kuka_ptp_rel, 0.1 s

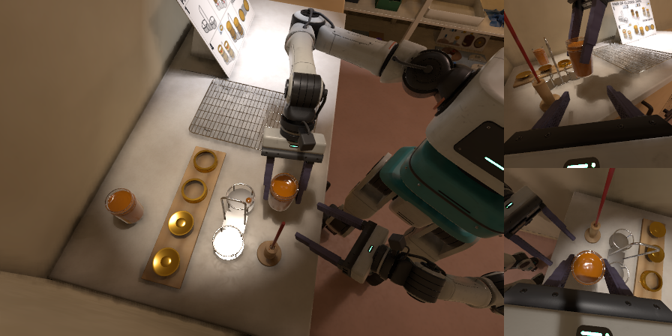R joints 45 82 -32 125 -88 77 2, 428 -302 1030, 36 28 -89, 62 -78 0, 67. L joints 24 0 -42 101 -125 61 -35, 402 -212 965, 11 -92 -37, -99 -12 0, 92. Torso joints 390. Base. Camera 671 -191 1621, -36 -32 -88, -71 70 4

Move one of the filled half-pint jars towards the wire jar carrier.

R: PTP_REL {A1 -1.69, A2 0.21, A3 -1.04, A4 0.69, A5 -1.33, A6 -2.15, A7 -0.36}
R: GRIP(56.8)
